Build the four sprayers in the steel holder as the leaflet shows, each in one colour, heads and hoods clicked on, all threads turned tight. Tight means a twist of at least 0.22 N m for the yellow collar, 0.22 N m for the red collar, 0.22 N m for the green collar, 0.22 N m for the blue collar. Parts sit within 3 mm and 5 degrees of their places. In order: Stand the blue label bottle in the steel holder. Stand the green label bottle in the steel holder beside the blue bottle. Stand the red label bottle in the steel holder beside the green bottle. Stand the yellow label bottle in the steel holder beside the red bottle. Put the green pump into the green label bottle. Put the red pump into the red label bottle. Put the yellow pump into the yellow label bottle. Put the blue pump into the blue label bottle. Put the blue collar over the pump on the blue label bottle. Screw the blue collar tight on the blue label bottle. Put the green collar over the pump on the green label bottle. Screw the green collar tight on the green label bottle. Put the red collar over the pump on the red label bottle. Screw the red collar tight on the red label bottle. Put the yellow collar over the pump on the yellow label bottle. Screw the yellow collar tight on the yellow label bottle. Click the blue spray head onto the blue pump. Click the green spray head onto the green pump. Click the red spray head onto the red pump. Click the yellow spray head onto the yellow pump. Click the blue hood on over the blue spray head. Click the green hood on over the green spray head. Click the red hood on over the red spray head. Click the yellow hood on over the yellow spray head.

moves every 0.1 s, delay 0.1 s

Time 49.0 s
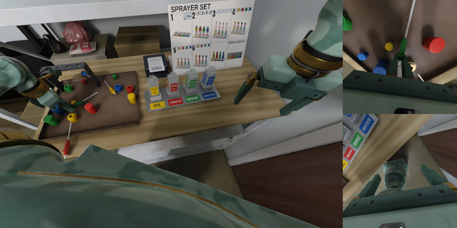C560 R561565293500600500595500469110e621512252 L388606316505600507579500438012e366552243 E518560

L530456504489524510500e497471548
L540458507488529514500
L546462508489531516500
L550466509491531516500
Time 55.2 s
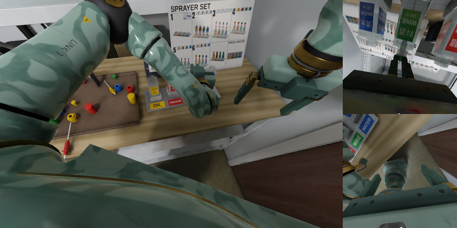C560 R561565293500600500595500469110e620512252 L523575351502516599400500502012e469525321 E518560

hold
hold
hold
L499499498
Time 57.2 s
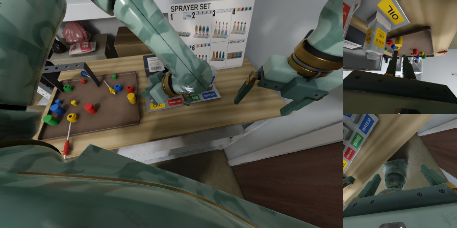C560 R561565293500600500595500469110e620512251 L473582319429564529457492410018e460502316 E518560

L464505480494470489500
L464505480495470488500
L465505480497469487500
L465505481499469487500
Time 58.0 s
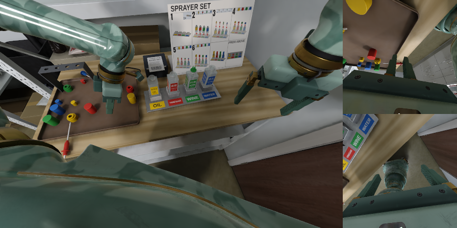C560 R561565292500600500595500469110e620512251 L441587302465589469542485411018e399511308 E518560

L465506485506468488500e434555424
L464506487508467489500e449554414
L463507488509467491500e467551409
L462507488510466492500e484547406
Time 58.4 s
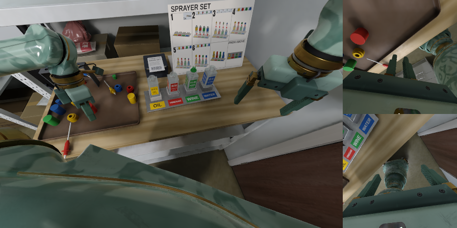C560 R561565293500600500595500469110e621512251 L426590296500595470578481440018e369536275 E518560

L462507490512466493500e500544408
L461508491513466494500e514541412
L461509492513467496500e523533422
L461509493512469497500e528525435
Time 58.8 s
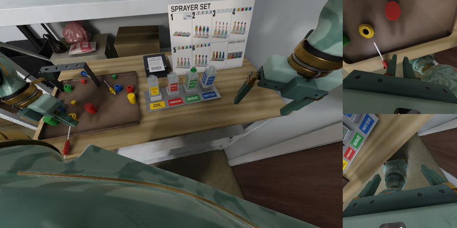C560 R561565293500600500595500469110e621512251 L409594291522597494596478483018e368556234 E518560

L467509494510474499500e526516450
L475509495507481500500e515493463
L485508498504489501500e503476475
L491506499503495501500e499474486
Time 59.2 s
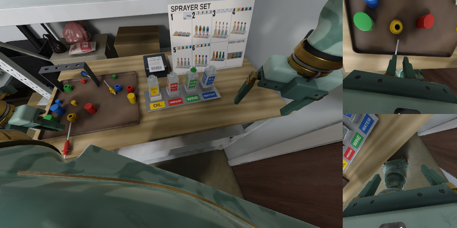C560 R561565292500600500595500469110e620512252 L396598288523596514596475514018e378561211 E518560

L496503500e499486493
Le499495499
hold
hold
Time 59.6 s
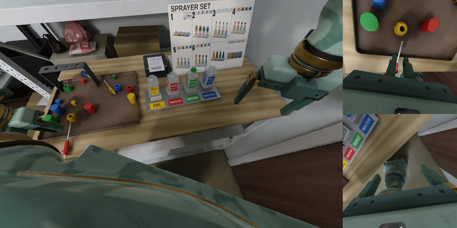C560 R561565292500600500595500469110e620512251 L395599288522596517596476516018e378554207 E518560

hold
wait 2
L500500499500505501500e498495500
L500500497500511502500e495486503
L500499496500520503500
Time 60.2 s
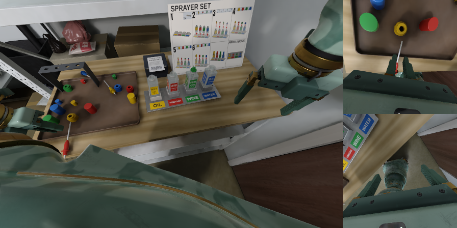C560 R561565292500600500595500469110e620512251 L395599288521596516596476513018e377553207 E518560

L500499496501528504500e495497509
L500500496502536505500e496503509
L499499495502541506500e496506508
L499499494503542506500e498507507
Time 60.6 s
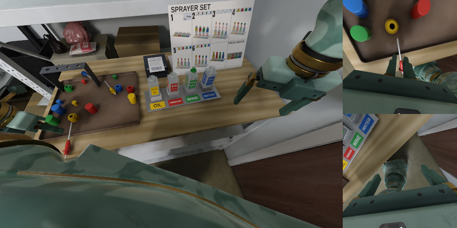C560 R561566293500600500595500469110e620513252 L395600287520598508594483472018e375551211 E518560

L499499495505542505500e501509504
L499499496505543505500e502512503
L499499496506543504500e503511501
L500499496506543502500e505514500
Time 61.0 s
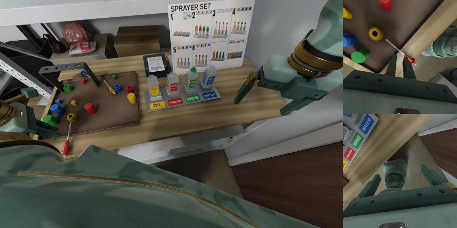C560 R561565292500600500595500469110e620512251 L394599284515599502558493419018e375555212 E518560

L500498496507543501500e506512498
L501499496507543500500e503502496
L501499496507543500500e502499496
L501499496507543499500e502497496
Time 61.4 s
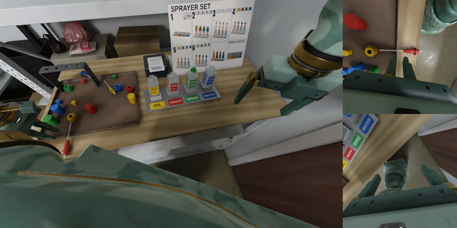C560 R561565292500600500595500469110e620512252 L395598283515599503495503400018e377559211 E518560

L501499496506543497500e500496497
L501499495505543496500e498494499
L501499496505543495510e496491501
L501500496504541494500e494489503
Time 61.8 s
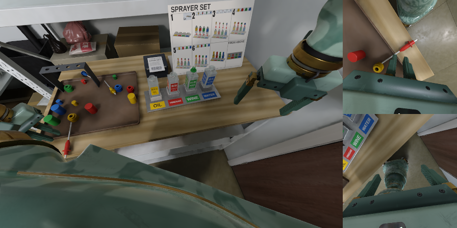C560 R561566293500600500595500469110e621512252 L395598281520598500435513426018e377558210 E518560

L501500495503538495500e494491505
L501500496502530496500e494490505
L501500497501521497500e495492505
L500500498501512498500
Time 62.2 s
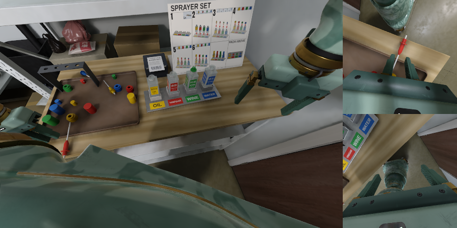C560 R561565292500600500595500469110e620512251 L396598279525596492406522473028e375552212 E518560

L500500499500506499500
hold
hold
hold
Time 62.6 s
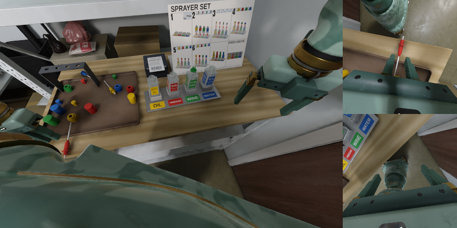C560 R561565293500600500595500469110e620512251 L396598278526596489404524485028e374552213 E518560

L500500500
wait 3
L501505499501500499500
L502511499502500499500e504504496
L504518498e502501495
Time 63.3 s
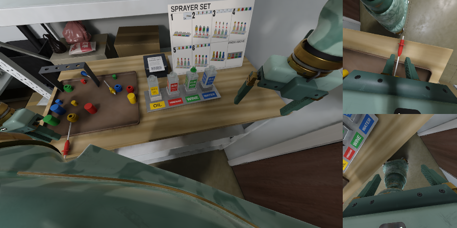C560 R561565293500600500595500469110e620512251 L396599279526596489404524485028e374553213 E518560

L506523497e501499496
Re500499500 L506519498e501500498
L504512499e500499499
L502507499e499498499
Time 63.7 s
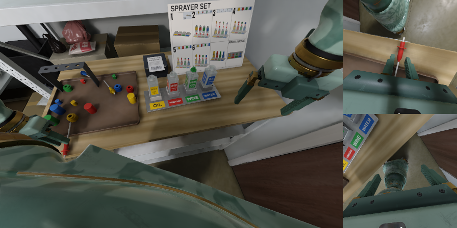C560 R561565292500600500595500469110e620512251 L398608278526596490404525485028e375553211 E518560

L501505499e499498499
hold
hold
hold
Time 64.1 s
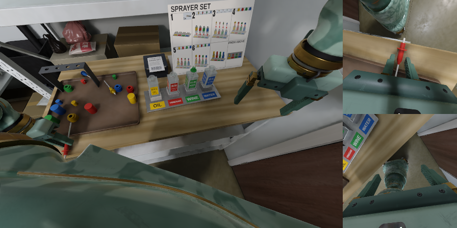C560 R561565293500600500595500469110e620512252 L399611278526596490404525485028e375552211 E518560

L500500500500500500472
hold
hold
hold
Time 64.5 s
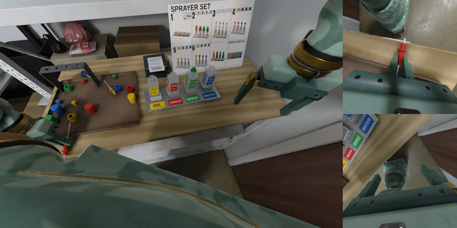C560 R561565293500600500595500469110e620512252 L399611278526596490404525485013e375552211 E518560

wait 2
L500493500e497490502
L501486502500498501500e493478504
L505476510498492502500e488472514
L509467520496487503500e484471527
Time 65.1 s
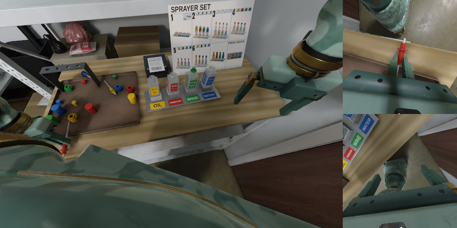C560 R561566293500600500595500469110e621513252 L399608278526596491404524484013e374548212 E518560

L514465533494483503500e481472546
L519467543493480503500e482475562
L523473550492479503500e486481569
L525482554492478502500e493489571
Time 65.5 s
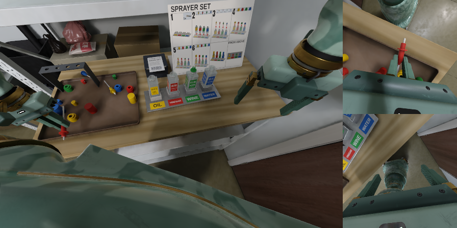C560 R561565293500600500595500469110e621512252 L404593292523597489411517459013e366535231 E518560

L526495555492478501500e501497571
L525508553493478501500
L520526544493478501500
L515540532493479500500
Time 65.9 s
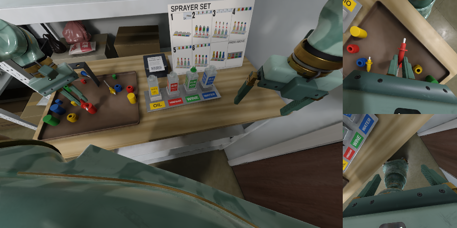C560 R561565292500600500595500469110e620512251 L415590316525595484429507430013e365532262 E518560

L508539518495483500500
L503531507498488500500
L500519502499493500500
L499510500
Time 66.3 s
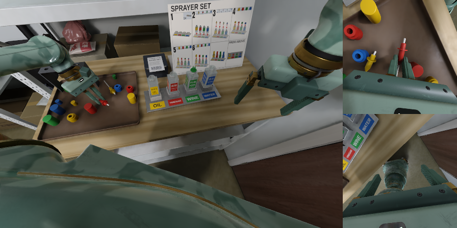C560 R561565292500600500595500469110e620512251 L420606325530594482449500414013e369535274 E518560

L500507499
L500506499
L499503500
hold
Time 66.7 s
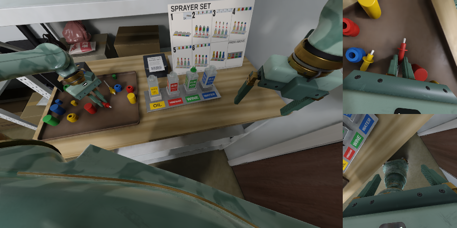C560 R561565292500600500595500469110e620512251 L420610325530594483451500413013e369535275 E518560

hold
L500499500500500500517
hold
hold
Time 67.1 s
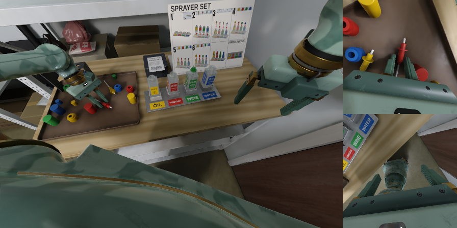C560 R561565292500600500595500469110e620512251 L420610325530594483451500413030e369535275 E518560

L500500499
L500499499
L500493499
L501486500501500501500
L502481499503500506500
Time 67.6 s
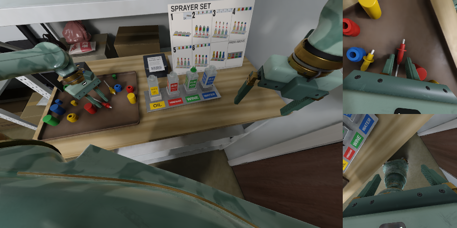C560 R561565292500600500595500469110e620512251 L420608325530594483451500413030e369535275 E518560

L504478496506500512495
L510480493509500517500
L515485491512500521500
L517491489512500521500
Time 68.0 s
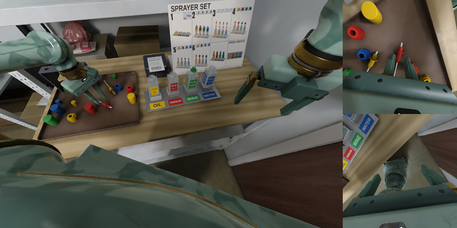C560 R561565292500600500595500469110e620512252 L423599323510599494451500413025e369534274 E518560

L517494489511500520500
L514497492509500516500
L510500494506500511500
L505502496503500506500
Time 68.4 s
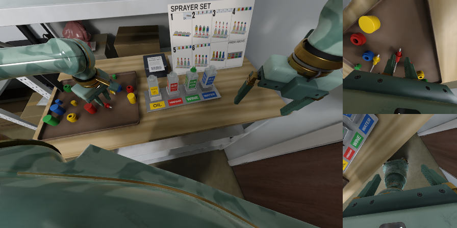C560 R561565292500600500595500469110e620512251 L430597320482598510451501413025e373536284 E518560

L502502498502500503500
hold
hold
hold
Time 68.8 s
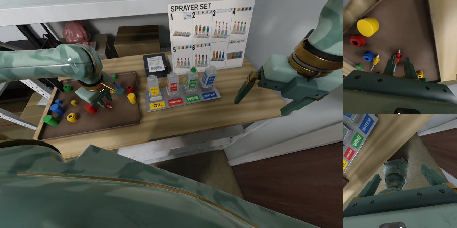C560 R561565292500600500595500469110e620512251 L431598319478597513451501413025e375537288 E518560

hold
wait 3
L499505501e501497501
L498511503499499500500
L496518503
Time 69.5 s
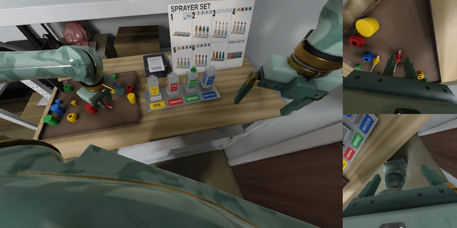C560 R561565293500600500595500469110e620512252 L430600320478597513451500413025e375537288 E518560

L495524503
L495520502
L497513501
L498508500
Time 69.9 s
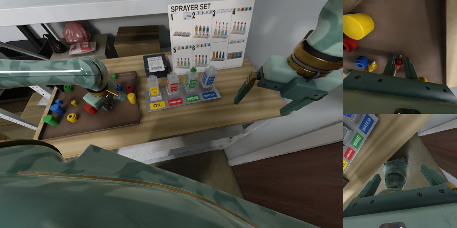C560 R561565293500600500595500469110e621512251 L428609321478597511452499412025e376539288 E518560

L499504500
L499502500
hold
hold
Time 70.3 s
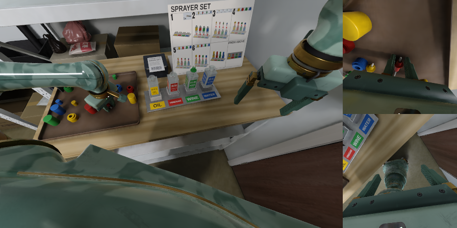C560 R561565293500600500595500469110e620512252 L428611321478597512452500412025e376539288 E518560

L500499500500500500475
hold
hold
hold
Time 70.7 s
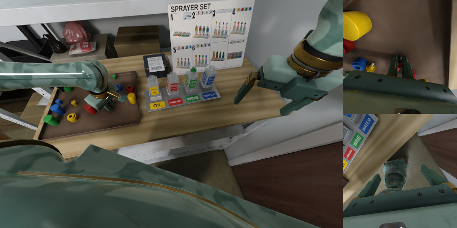C560 R561565293500600500595500469110e620512252 L428610321478597512452500412012e376539288 E518560

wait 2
L501495499
L502489498
L504480497
L506471496500500499500
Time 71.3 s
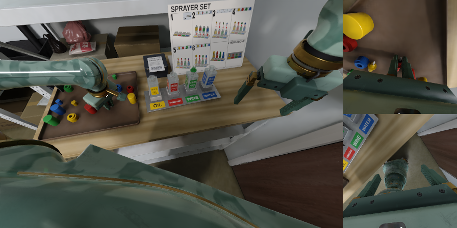C560 R561565293500600500595500469110e620512252 L429607321478597512452500412012e375539288 E518560

L510460496497499495500
L516450496493498489500
L524447499490496482500
L531449503488496478500
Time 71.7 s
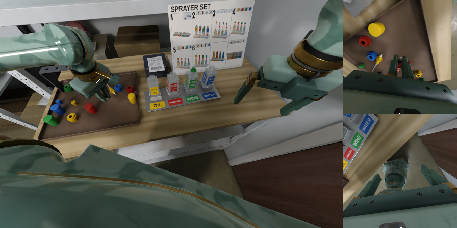C560 R561565293500600500595500469110e620512252 L435588319490599506454500411012e374535287 E518560

L538452507487496476500
L543454510487495475500
L547457513488495474500
L550461516489496474500
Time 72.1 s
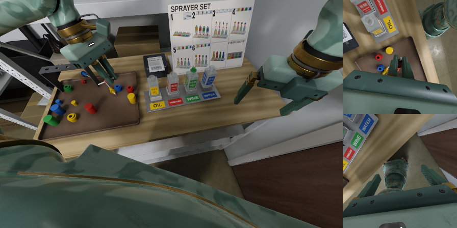C560 R561565293500600500595500469110e620512252 L452567323526596488460499408012e377531291 E518560

L552464518490496473500e516497520
L553467519490495473500
L554469521490494473500
L554473523491494473500
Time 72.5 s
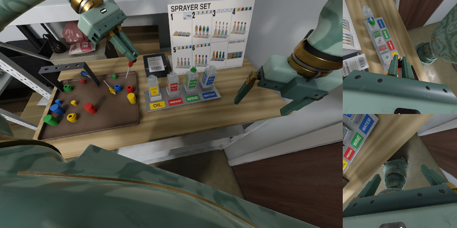C560 R561565292500600500595500469110e620512251 L475552331562575477465499406012e385530300 E518560

L553478524492495474500
L550483523492495475500
L541492520494495480500e522525515
L529500515496496485500e516525509
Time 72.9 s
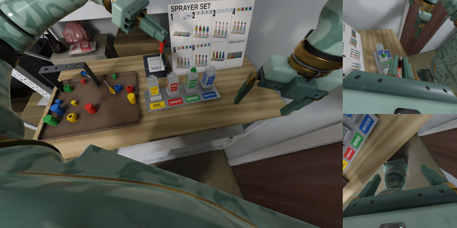C560 R561565292500600500595500469110e620512251 L497543341585545473471499404012e395536310 E518560

L516504508498497491500e510519504
L506504503499498496500e504513501
hold
L500501500
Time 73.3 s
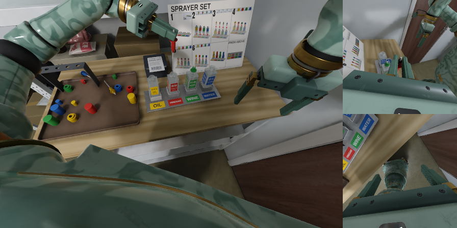C560 R561565292500600500595500469110e620512252 L503545344591534475474500404012e400544312 E518560

hold
hold
hold
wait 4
L500503498
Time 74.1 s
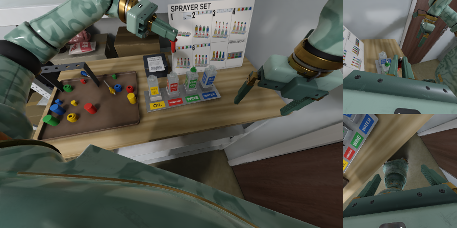C560 R561565292500600500595500469110e620512251 L503545344591534475474500404012e400545312 E518560

L500508496501500499500e500509498
L500512497e500514497
L500515498e500512497
L500522499
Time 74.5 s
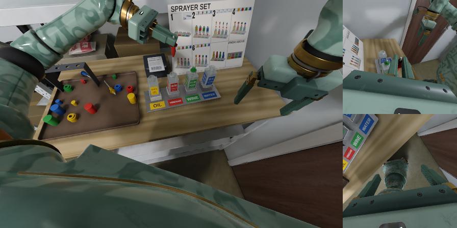C560 R561565293500600500595500469110e620512252 L503549343591534476474501404012e400548311 E518560

L500529499
L500531500
L500531500
L500531499
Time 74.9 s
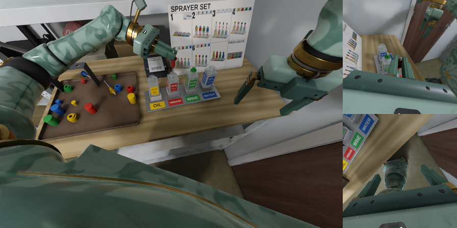C560 R561565293500600500595500469110e620512252 L503562343591534475473501404012e400554310 E518560

L500530500
L499525500
L499519499
L500512499
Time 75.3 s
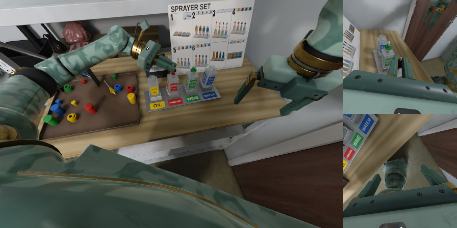C560 R561565293500600500595500469110e620512251 L503575343591534475473501404012e400560308 E518560

L500506500
L500503500
hold
hold
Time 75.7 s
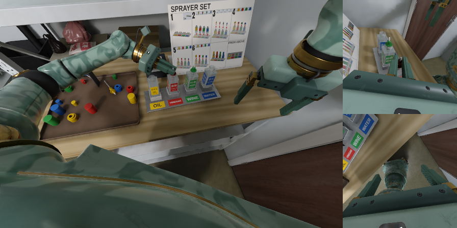C560 R561565293500600500595500469110e620512252 L503577343591534475473501404012e401562307 E518560

L500499499500500500513
hold
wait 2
L499499500
L493497501
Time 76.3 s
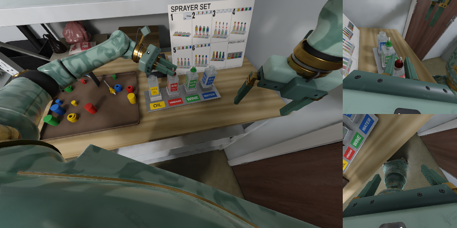C560 R561565293500600500595500469110e620512252 L503577343591534475473501404025e401562307 E518560

L485495503501500501500e491491498
L474493505504502506500
L464493505507505513494
L458496502511507519500
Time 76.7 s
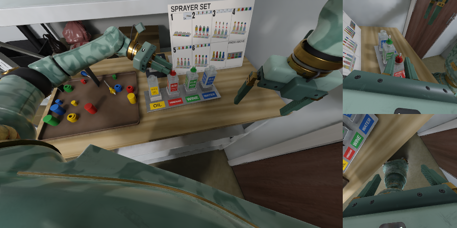C560 R561565293500600500595500469110e620512251 L496575345589538475472502404025e397558306 E518560

L454500499514508522500
L452504496516508523500
L452507493517508523500
L452509492518507523500
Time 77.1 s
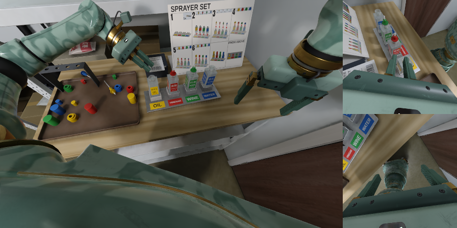C560 R561565293500600500595500469110e620512252 L476575344570568477461510409019e390547304 E518560

L452510491519506523500
L452512489520505522500
L453515489521505521500
L454517489522504520500
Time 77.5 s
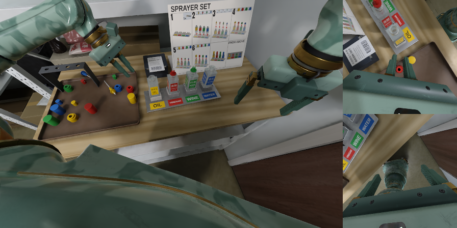C560 R561565293500600500595500469110e620512251 L455580341541591496448520417019e380541294 E518560

L456518490522503519500
L459522492522502518500
L464524494521502516500
L474522497517501512500
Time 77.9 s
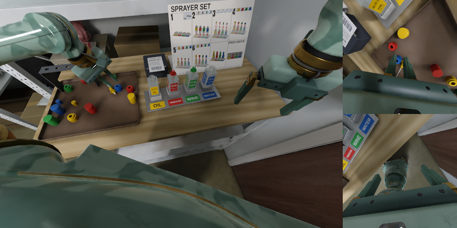C560 R561565293500600500595500469110e621512252 L436588337514595527437529428019e370534279 E518560

L485519500513500508500
L493513502508500505500
L498507502504500502500
hold
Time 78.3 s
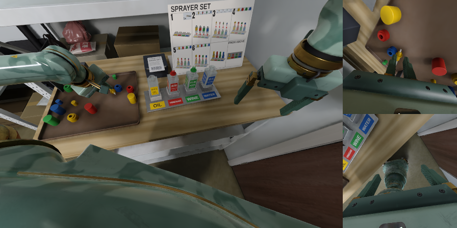C560 R561565293500600500595500469110e620512252 L428597336501589545432534435019e368532273 E518560

hold
hold
hold
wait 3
L499505503
